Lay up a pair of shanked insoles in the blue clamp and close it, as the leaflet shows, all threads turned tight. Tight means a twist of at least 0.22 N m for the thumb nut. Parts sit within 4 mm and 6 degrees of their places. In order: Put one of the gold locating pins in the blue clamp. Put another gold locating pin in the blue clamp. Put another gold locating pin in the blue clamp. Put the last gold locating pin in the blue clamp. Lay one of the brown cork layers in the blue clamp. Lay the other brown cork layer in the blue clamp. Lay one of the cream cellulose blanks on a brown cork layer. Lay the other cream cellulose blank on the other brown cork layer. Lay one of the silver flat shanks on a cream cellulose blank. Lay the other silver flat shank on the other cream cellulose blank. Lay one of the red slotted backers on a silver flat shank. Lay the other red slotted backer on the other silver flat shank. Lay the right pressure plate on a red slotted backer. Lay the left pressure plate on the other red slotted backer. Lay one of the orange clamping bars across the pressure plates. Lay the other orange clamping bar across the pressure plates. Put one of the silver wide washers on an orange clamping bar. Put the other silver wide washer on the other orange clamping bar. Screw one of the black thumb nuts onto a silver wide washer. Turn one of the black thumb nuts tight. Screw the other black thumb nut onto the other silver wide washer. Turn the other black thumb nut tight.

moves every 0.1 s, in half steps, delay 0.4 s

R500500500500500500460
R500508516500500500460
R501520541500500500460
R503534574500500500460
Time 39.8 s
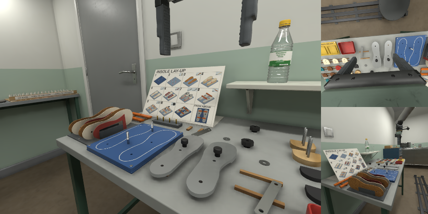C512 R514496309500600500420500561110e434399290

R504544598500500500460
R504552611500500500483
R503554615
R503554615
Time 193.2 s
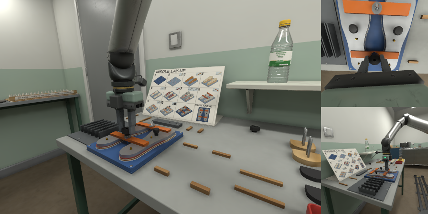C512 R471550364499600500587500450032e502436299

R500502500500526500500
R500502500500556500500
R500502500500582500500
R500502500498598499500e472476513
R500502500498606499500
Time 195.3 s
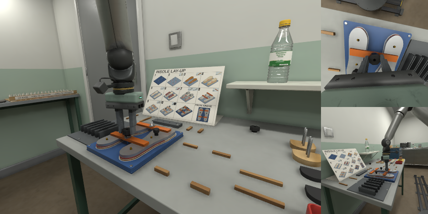C512 R472550364500600500411500547032e471418311

R498502499499606502500
R498502499499606502500e474500513
R498502499499606502500
R498502499499606502500
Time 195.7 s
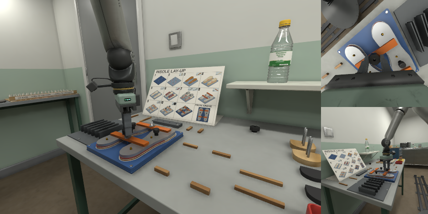C512 R472550364500600500473500596032e462416315

R498502499499606502500
R498502499500606500500
R498502499500604500500
R500502500499604502500
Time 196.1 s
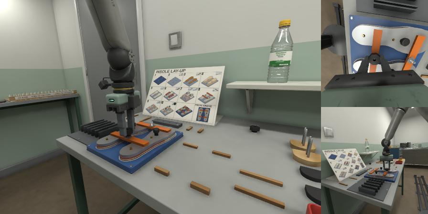C512 R472550364500600500551500586032e455415318

R500502500500604500500e472506513
R500502500500588500500
R500502500500566500500
R500502500500538500500
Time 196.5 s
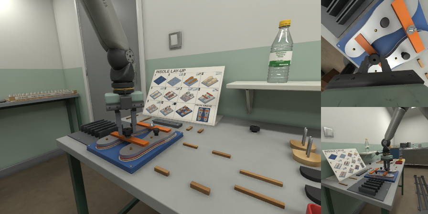C512 R472550364500600500597500523032e447416321

hold
hold
R500502500500498500512
hold
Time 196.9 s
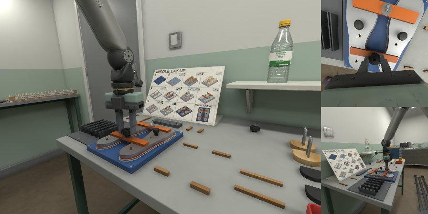C512 R472550364500600500593500464032e441417323

R500502500
hold
R500500500500494500500
R500500500500472500500
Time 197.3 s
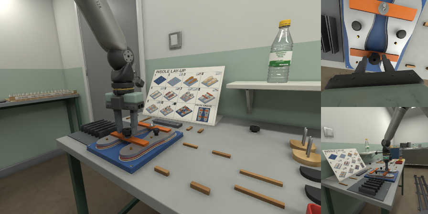C512 R472550364500600500592500461044e440417323

R500500500500444500500
R500500500500418500500
R500500500500400500500
R500500500502392501500
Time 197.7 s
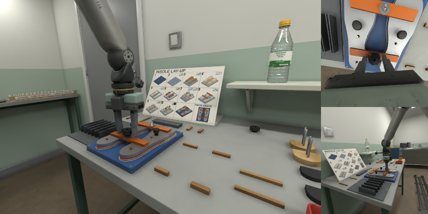C512 R472550364500600500594500466044e440417324

R500500500500392503500
R500500500500392500500
R500500500500390500500
R500500500500390500500
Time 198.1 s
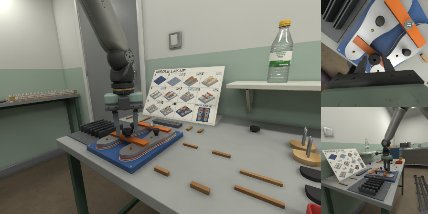C512 R472550364500600500595500530044e446416322

R502500501500392500500
R500500500500392500500
R500500500500392503500
R500500500500392503500
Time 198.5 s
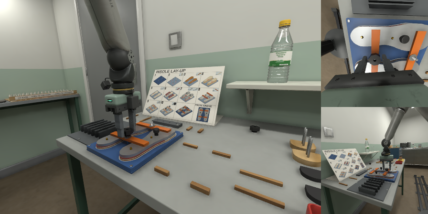C512 R472550364500600500541500591044e453416319

R500500500500390500500
R498500499500390500500e541508484
R500500500500392500500
R502500501502392501500
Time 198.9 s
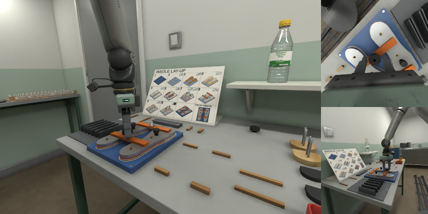C512 R472550364499600500461500592044e461416316

R499500502502392501500
R500500500500392500500
R500500500500392500500
R500500500500390500500e545520482
